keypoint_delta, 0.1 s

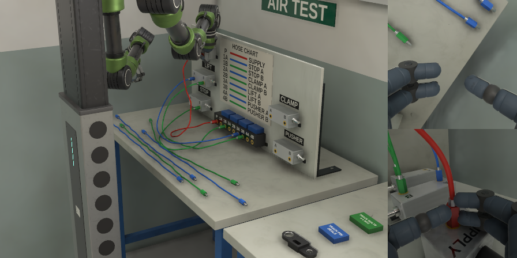R 15 609 2556, -32 71 63, -39 -70 60, 3, tips 0 -10 126, 12 10 131, -12 12 132. L -300 743 2626, -7 100 6, -80 -9 60, 24, tips 0 21 130, 12 -20 131, -12 -20 131. Base. Camera 1776, 0 35 94, 100 1 0

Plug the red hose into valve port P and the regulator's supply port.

R503499501500496505503502500t500514490i500486491m500484490 L501501501503500497496499502t500500500i500500500m500500500 B500500500
